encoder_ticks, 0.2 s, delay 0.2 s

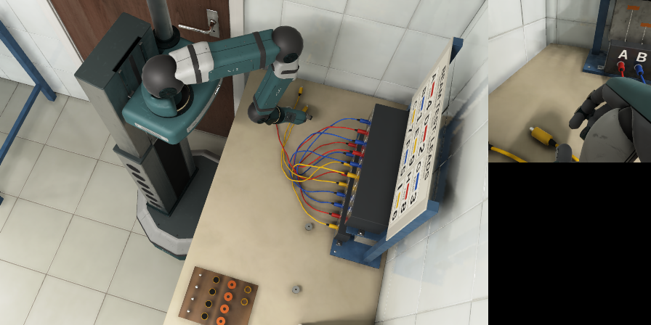R joints -44 82 115 -67 50, 354 337 860, -6 59 -81, 99 11 0, 13, tips 17 27 106, 17 67 108, 7 43 74. Torso joints 877. Base. Camera 575 -499 2420, -18 33 -93, 88 47 -1
1544,2984,3353,1286,2620,13,17,27,106,17,67,108,7,43,74,877,0,0,2048

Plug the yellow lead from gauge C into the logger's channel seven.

1529,2994,3309,1323,2621,13,17,27,106,17,67,108,7,43,74,877,0,0,2048
